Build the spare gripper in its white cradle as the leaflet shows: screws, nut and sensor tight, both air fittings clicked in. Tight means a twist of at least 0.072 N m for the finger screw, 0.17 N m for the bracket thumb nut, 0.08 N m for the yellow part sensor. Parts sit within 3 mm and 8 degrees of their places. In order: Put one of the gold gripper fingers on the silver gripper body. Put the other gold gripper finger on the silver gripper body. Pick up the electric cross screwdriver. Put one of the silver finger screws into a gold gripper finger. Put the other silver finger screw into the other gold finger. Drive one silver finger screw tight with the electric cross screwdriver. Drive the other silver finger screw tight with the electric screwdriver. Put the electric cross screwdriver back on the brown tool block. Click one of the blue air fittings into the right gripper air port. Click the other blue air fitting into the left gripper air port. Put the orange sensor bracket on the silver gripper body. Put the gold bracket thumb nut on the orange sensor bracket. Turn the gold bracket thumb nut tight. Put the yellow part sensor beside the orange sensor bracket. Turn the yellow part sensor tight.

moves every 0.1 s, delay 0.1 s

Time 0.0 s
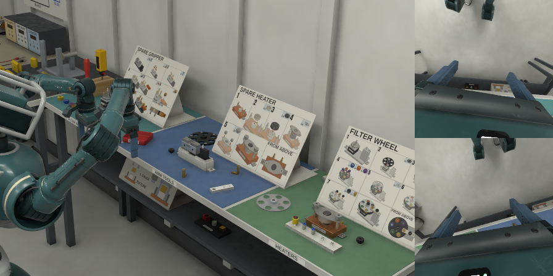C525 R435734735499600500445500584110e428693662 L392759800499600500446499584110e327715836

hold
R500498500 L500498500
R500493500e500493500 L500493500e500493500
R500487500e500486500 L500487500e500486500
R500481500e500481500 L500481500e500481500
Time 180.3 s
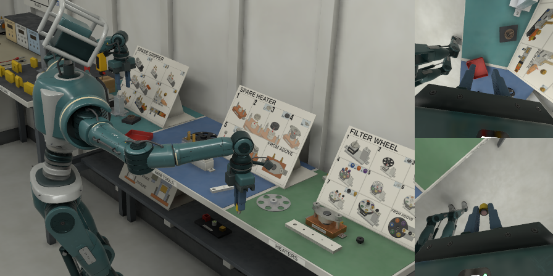C525 R527758684500600500535500406020e453712678 L407749918502600498577500564037e334722916

L464520536e470508483
L464520536e471502483
L464520536e472494483
L464520535e477491485
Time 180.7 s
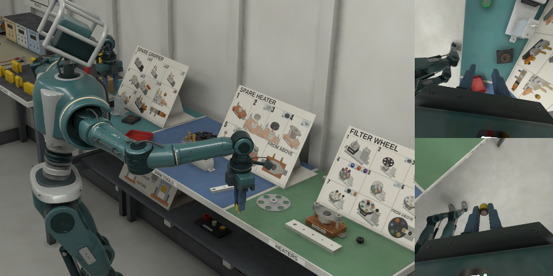C525 R527758684500600500535500406020e453712678 L391758934501600498577500564037e321723908

L464519536502500500500
L464520535
L464520535
L464520535
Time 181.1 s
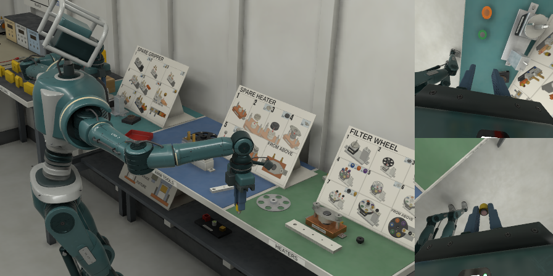C525 R527758684500600500535500406020e453712678 L374766949501600500577500564037e315722903

L464520535e498502498
L465520534e501502501
L466520534501499501500e503501502
L465520535e507500506
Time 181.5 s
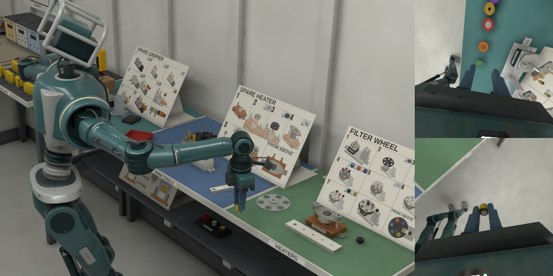C525 R527758684500600500535500406020e453712678 L358775964501600499577500564037e315722903

L465520535e511501509
L466520534
L473516528
L482511520501500500500
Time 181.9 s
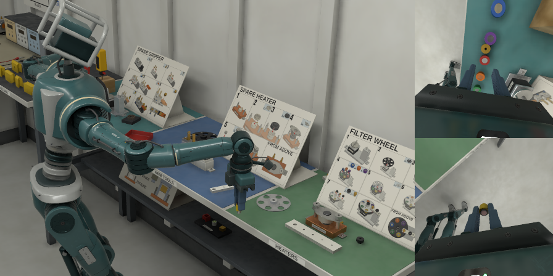C525 R527758684500600500535500406020e453712678 L341784980500600499576501565037e320722908

L491505511
hold
hold
hold
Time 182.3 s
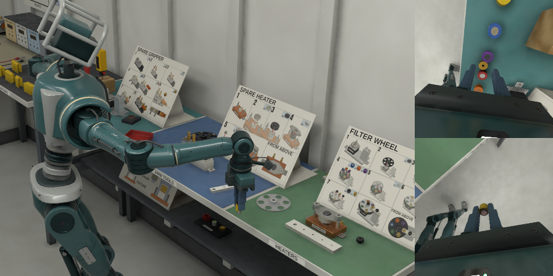C525 R527758684500600500535500406020e453712678 L339786982500600500576500564037e322721910

L501503499500504500500
L502506498500508500500
L502510498500510500500
L502512498500511500500
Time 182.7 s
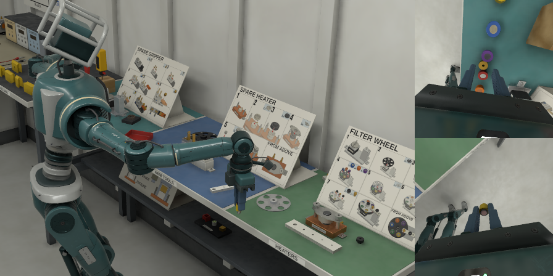C525 R527758684500600500535500406020e453712678 L340788982500600500583500556037e322722910

L501514498500507500500
L501514499501503500500
L500513500e501504500
L500511500e502505501
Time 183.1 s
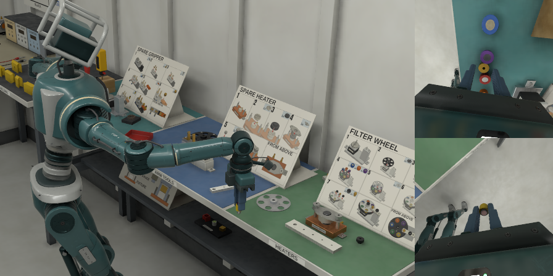C525 R527758684500600500535500406020e453712678 L340794981500600501586500550037e323723910

L500508501e502503500
L500505501
hold
hold
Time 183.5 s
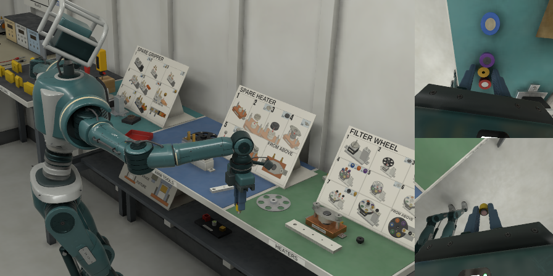C525 R527758684500600500535500406020e453712678 L340797981500600501586500550037e324723910

L500500500500500500463
hold
hold
hold
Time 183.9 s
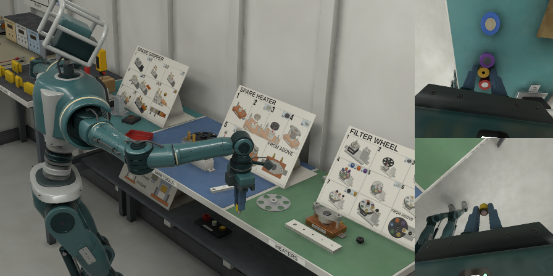C525 R527758684500600500535500406020e453712678 L340797981500600501586500550024e324723910

hold
hold
L500498499
L501497499
L501495499
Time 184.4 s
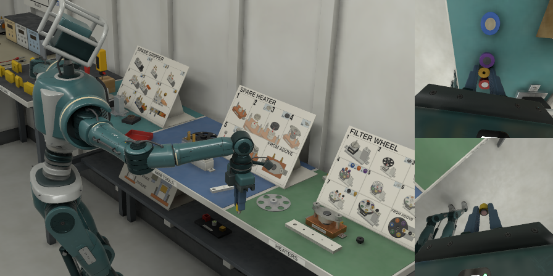C525 R527758684500600500535500406020e453712678 L340796981500600501586500550023e323723910

L500493499
L499490499
L500488499
L501485500
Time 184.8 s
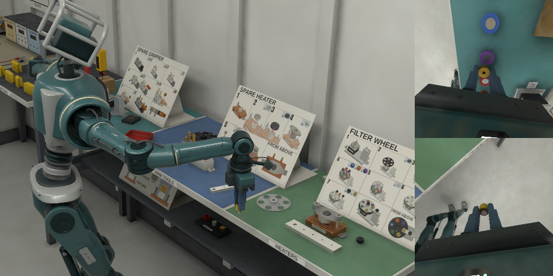C525 R527758684500600500535500406020e453712678 L340792981500600501586500550023e322722909

L501483500
L504481496499500500500
L508480491
L516479484e489502491
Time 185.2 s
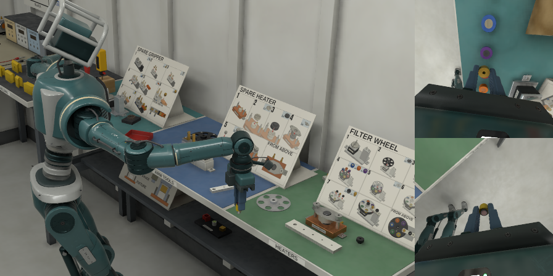C525 R527758684500600500535500406020e453712678 L342784979500600500586500550023e320721908

L524479476e488502491
L531478470500499500500e488501490
L535478466e491501492
L536479466e495502495
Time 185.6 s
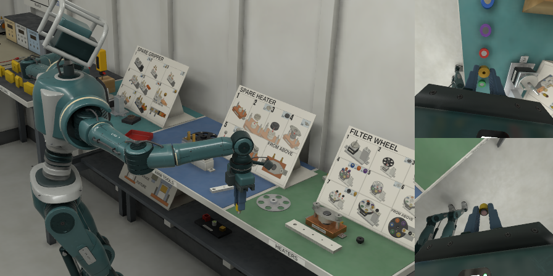C525 R527758684500600500535500406020e453712678 L353775969499600501586500551023e314722903

L536480465
L537479465499499500500
L537479465
L537479465e509500508
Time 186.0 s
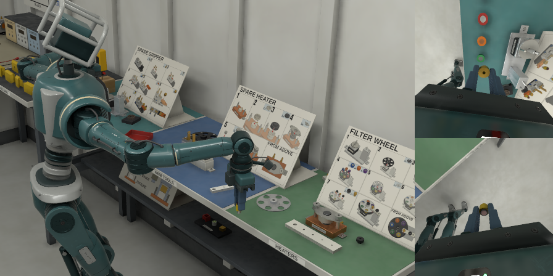C525 R527758684500600500535500406020e453712678 L369766954499600501585500552023e314721903

L537479465499499500500e509495509
L537478465e513489512
L537479464e517491514
L537479465498499499500
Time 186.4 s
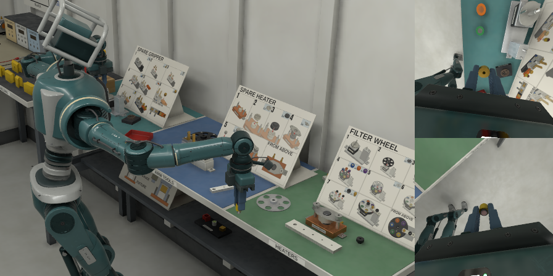C525 R527758684500600500535500406020e453712678 L385757939499600502585500553023e320718908

L537479465
L536479465499499500500
L536479465
L537479465
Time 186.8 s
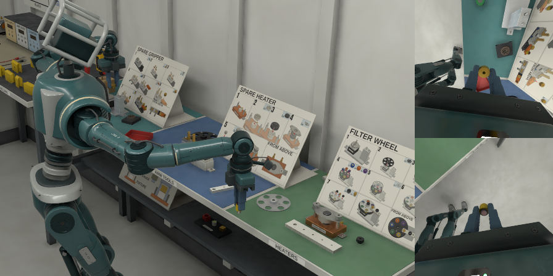C525 R527758684500600500535500406020e453712678 L401747923500600501584500555023e332714916

L536480466
L536484465500499500500
L537490465
L538498464499499500500e545487507
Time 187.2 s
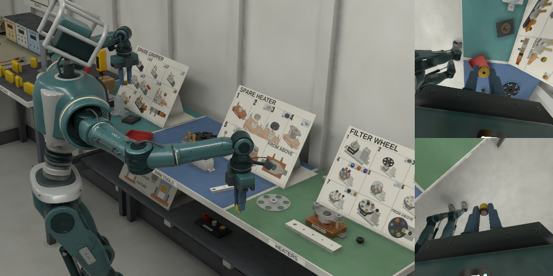C525 R527758684500600500535500406020e453712678 L418740908500600501583500555023e351709922

L538505464499499500500e544486504
L538508464500499500500e546487501
L538511464
L538512464
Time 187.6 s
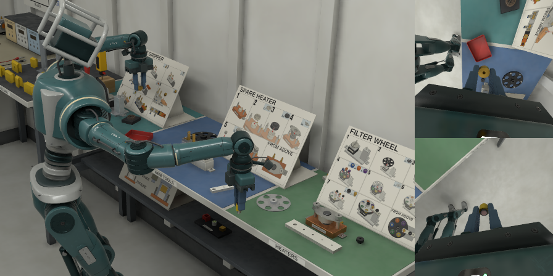C525 R527758684500600500535500406020e453712678 L437743890499600501582500557023e372704923

L538512464499499499500
L539512463
L539512464500499500500
L538513464500499500500
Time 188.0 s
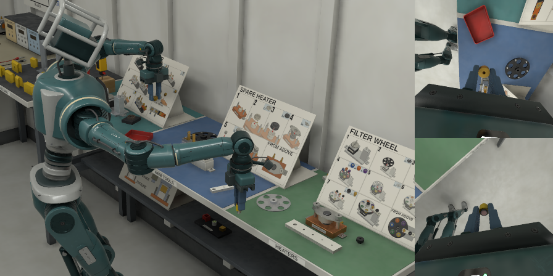C525 R527758684500600500535500406020e453712678 L452747876499600500582500557023e394702918

L539513464e545497477
L539512464500499499500
L539511464
L538512464500499499500
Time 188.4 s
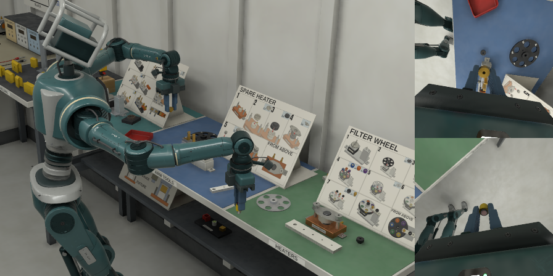C525 R527758684500600500535500406020e453712678 L469753860499600501581500559023e414702906

L539512464
L539512465500499499500
L538512465
L535513468500499500500
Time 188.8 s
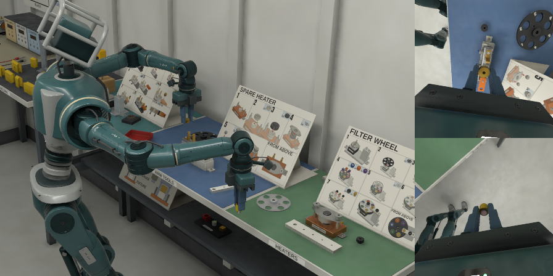C525 R527758684500600500535500406020e453712678 L486758844499600501580500560023e430704889

L530515473
L522518482
L513519490
L506517497
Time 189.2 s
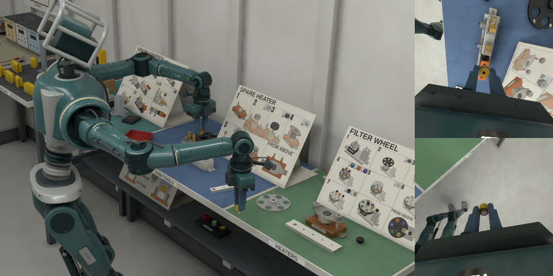C525 R527758684500600500535500406020e453712678 L498766833499600501580500560023e438708877

L502513500
L501506501
hold
L500500500
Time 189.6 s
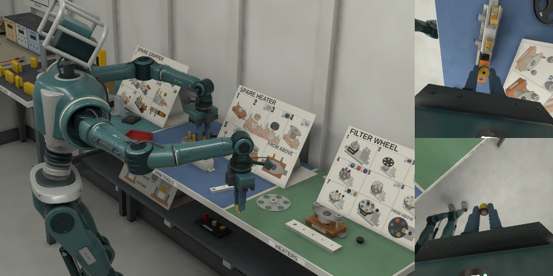C525 R527758684500600500535500406020e453712678 L498770833499600501580500560023e438710876

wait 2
L500502500
L500505500
L500507500
L500508500
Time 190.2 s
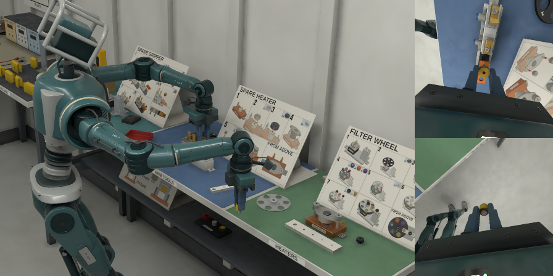C525 R527758684500600500535500406020e453712678 L498772833499600501580500560023e438711876

L500508501501500500500
L500508501
L500506500
L500504501
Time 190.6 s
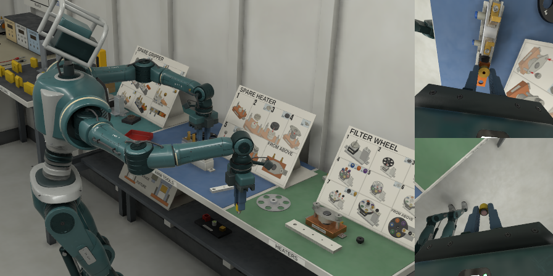C525 R527758684500600500535500406020e453712678 L498775833499600502580500560023e438713876

L500502501
hold
hold
L500501501
L500502501
hold
L500503501
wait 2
L500503501500523501500
